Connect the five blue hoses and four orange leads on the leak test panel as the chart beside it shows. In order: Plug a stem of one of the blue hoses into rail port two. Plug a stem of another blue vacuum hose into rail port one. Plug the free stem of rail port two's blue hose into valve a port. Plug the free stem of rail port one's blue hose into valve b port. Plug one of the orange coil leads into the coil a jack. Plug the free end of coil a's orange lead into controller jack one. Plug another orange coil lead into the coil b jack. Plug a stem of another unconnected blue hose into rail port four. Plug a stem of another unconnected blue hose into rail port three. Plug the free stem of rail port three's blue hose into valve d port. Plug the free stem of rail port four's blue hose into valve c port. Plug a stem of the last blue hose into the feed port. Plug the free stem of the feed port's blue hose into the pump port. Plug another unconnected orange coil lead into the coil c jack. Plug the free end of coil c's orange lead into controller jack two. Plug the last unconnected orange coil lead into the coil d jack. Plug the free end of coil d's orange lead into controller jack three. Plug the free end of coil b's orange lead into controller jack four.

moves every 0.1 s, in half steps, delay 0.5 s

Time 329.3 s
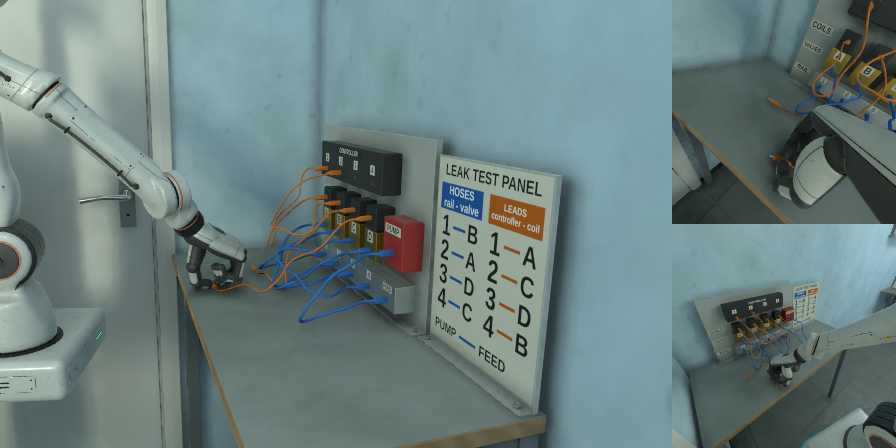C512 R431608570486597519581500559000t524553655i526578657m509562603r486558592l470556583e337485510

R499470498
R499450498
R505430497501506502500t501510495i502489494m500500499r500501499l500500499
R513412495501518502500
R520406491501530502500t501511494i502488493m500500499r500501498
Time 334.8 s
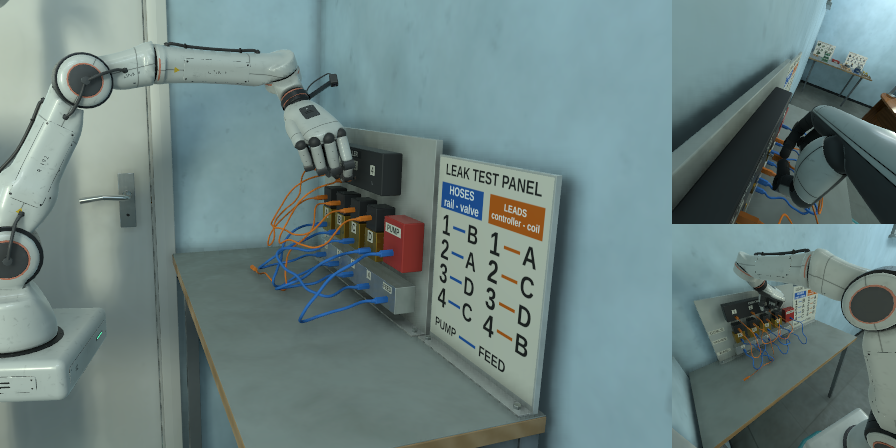C512 R504542560531595511536500407000t525554655i528577657m509564588r486561579l468560571e378493532

R499498498t506523488i505478485
Rt506524487i505477484
hold
hold
hold
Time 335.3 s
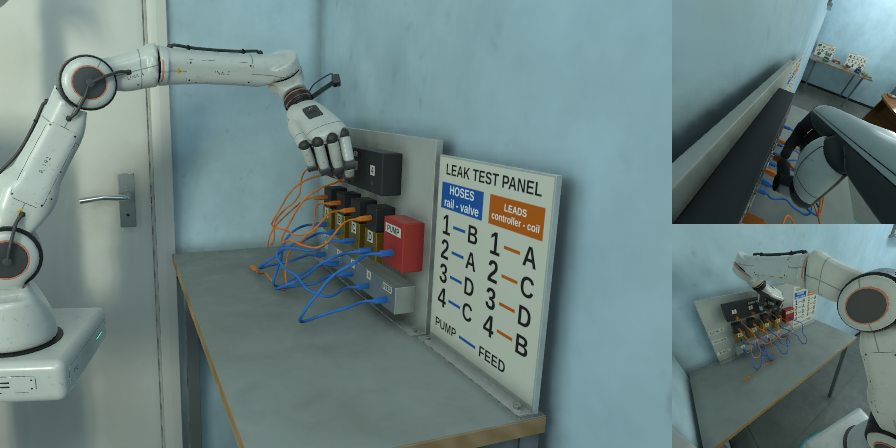C512 R505542561531595511536500407000t525554655i526577657m509564589r486562579l469560572e380494533

hold
R500498496t505526485i505475482
R502496496t506528484i506474481
R506492499
R509490500
R512492500
R513494502
R515494503
R514496501
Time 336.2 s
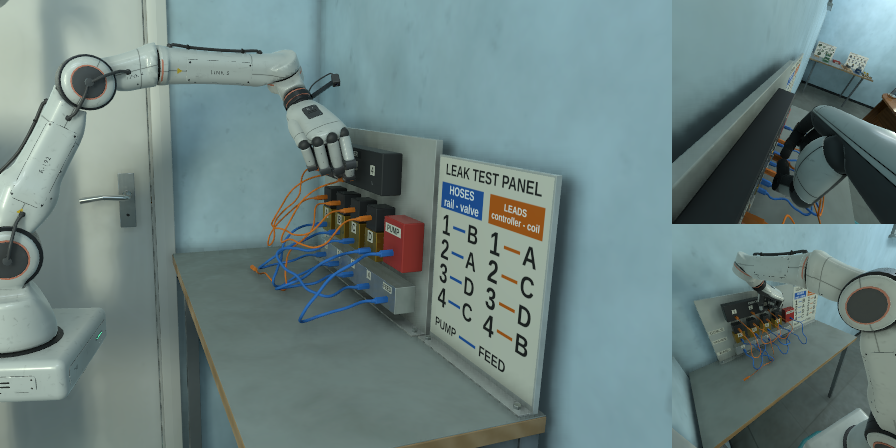C512 R505542561531595511536500407000t525554655i526577657m509564589r486562579l469560572e380494533

Rt505527483i506474481
hold
hold
hold
R502496496
